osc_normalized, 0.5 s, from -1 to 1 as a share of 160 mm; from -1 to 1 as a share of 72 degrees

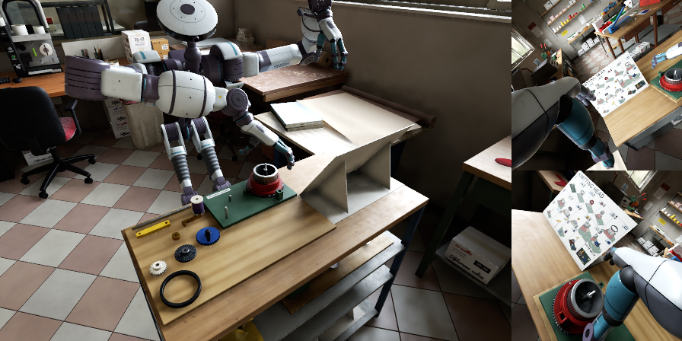R 664 70 149, 1 0 -100, 82 57 0, 119, tips 21 -44 131, 30 159 131, 6 160 132. L 477 483 423, 0 0 -100, -100 0 0, 119, tips 21 14 152, 30 -130 154, 6 -130 154. Base. Camera 1467 -424 746, -72 41 -56, 49 87 0

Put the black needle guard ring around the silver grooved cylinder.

[0.252, -0.408, -0.061, 0.003, -0.008, 0.017, -1.00, -0.002, 0.104, 0.078, 0.000, -0.103, 0.092, 0.000, -0.106, 0.095, 0.000, 0.000, 0.000, 0.000, 0.000, 0.000, -1.00, 0.000, 0.000, 0.000, 0.000, 0.000, 0.000, 0.000, 0.000, 0.000, 0.000, 0.000, 0.000]
